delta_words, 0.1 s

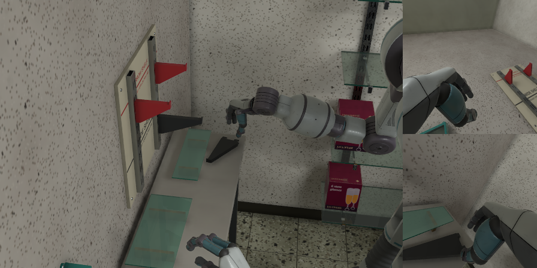R 125 1165 1762, -16 98 14, -34 -19 92, 56, tips 21 20 153, 30 96 155, 6 97 154. L -9 954 902, -75 25 61, 19 97 -16, 31, tips 22 -32 153, 30 -83 155, 6 -84 154. Base. Camera 1256, 0 56 83, 100 0 0

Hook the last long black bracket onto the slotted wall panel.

R right 6 down 11 away 5 tipnear 2 cw 4 tipright 5 open 1t500500500i500500500m500500500 L right 0 open 1t500500500i500500500m500500500 B500500500
